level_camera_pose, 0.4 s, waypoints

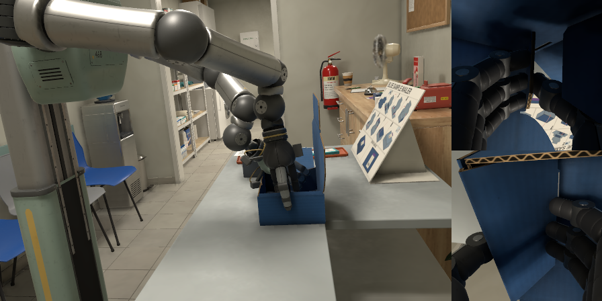R 116 340 877, 9 97 -23, 19 21 96, 39, tips 0 -31 145, 23 29 146, 0 25 146, -23 25 146. L 181 346 1055, 74 64 21, -28 1 96, 0, tips 0 10 143, 23 -4 145, 0 -4 145, -23 -4 145. Base. Camera 393, -2 22 97, 99 10 0
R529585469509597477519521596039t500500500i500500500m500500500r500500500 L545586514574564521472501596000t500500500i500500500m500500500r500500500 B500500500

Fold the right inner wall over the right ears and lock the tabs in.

R530586470509595471519527594023t500508499i500499500m500499501r500498499 L545589514573565522472500596000t500474484i500513494m500512494r500514493
